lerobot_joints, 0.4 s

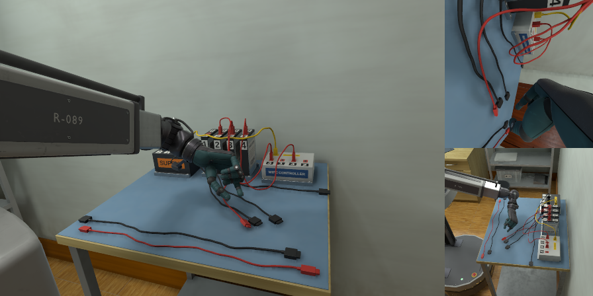R joints -5 71 79 -58 -86 46, 546 -132 76, -57 -52 -64, 69 -72 -2, 6, tips 15 30 122, 16 66 123, 6 37 87, -9 31 78, -18 32 70. Torso joints 700. Base. Camera 1 -329 386, 88 35 -31, 34 -94 -9
{"j1.pos": -5.0, "j2.pos": 70.8, "j3.pos": 79.4, "j4.pos": -58.2, "j5.pos": -86.3, "j6.pos": 45.8, "grip.pos": 7, "thumb_x.pos": 15.1, "thumb_y.pos": 30.0, "thumb_z.pos": 121.8, "index_x.pos": 15.6, "index_y.pos": 65.5, "index_z.pos": 122.7, "middle_x.pos": 6.0, "middle_y.pos": 36.7, "middle_z.pos": 86.8, "ring_x.pos": -8.7, "ring_y.pos": 31.4, "ring_z.pos": 78.0, "little_x.pos": -18.5, "little_y.pos": 32.1, "little_z.pos": 70.3, "t1.pos": 700.2, "forward.pos": 0.0, "left.pos": 0.0, "turn_left.pos": 0.0}

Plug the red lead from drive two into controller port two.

{"j1.pos": -4.3, "j2.pos": 68.0, "j3.pos": 108.0, "j4.pos": -59.5, "j5.pos": -88.0, "j6.pos": 48.8, "grip.pos": 7, "thumb_x.pos": 14.9, "thumb_y.pos": 30.3, "thumb_z.pos": 121.9, "index_x.pos": 15.6, "index_y.pos": 65.8, "index_z.pos": 122.5, "middle_x.pos": 6.0, "middle_y.pos": 36.3, "middle_z.pos": 86.1, "ring_x.pos": -8.8, "ring_y.pos": 31.3, "ring_z.pos": 77.5, "little_x.pos": -18.3, "little_y.pos": 32.4, "little_z.pos": 71.2, "t1.pos": 700.2, "forward.pos": -0.1, "left.pos": 0.0, "turn_left.pos": 0.0}
